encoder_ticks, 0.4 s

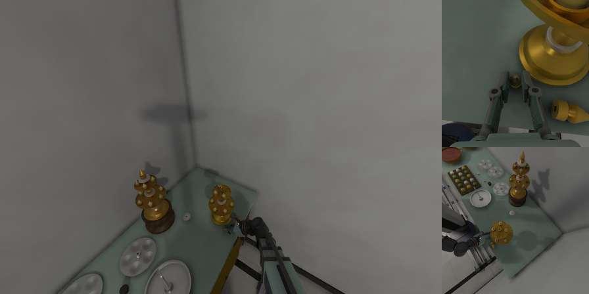R joints -32 66 33 33 56 -56 86, 436 426 29, -9 76 -65, 99 12 0, 19. Torso joints 699. Base. Camera 31 216 909, 71 43 -56, 52 -85 0
1685,2799,33,33,2690,1407,3021,19,699,0,0,2048

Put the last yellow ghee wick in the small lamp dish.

1700,2867,22,22,2658,1357,3076,15,699,0,0,2048
